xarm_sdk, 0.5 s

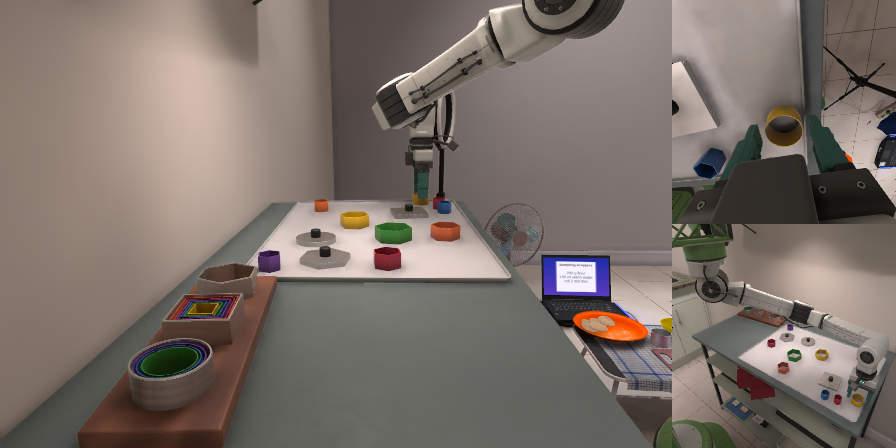R 611 -532 39, 0 0 -100, 27 -96 0, 60. Base. Camera 446 818 289, 29 -92 -25, -96 -29 -3
arm.set_servo_cartesian([611.2, -531.5, 39.1, 180.0, 0.0, 15.9])
arm.set_gripper_position(541)
base.move(0.0, 0.0, 0.0)

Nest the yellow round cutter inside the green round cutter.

arm.set_servo_cartesian([611.3, -531.6, 38.8, 179.9, 0.0, 15.9])
arm.set_gripper_position(379)
base.move(0.0, -0.1, 0.0)
